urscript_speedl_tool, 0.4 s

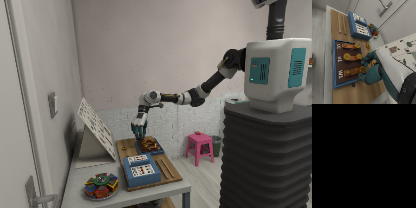R -90 429 1033, 0 100 1, -36 0 -93, 31, tips 15 24 124, 23 71 125, 7 70 125, -10 40 66, -21 39 59. Base. Camera 493, -1 23 97, 100 3 0

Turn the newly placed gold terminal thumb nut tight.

speedl(in_tool([-0.004, 0.003, 0.004, 0.00, -0.01, -1.34]), a=5)
rq_move(210)
set_thumb([0.001, 0.019, -0.003])
set_index([-0.001, -0.009, -0.001])
set_middle([-0.001, -0.013, -0.003])
set_ring([-0.001, 0.000, -0.005])
set_little([0.000, 0.001, -0.005])
set_base([0.000, 0.000, 0.000])
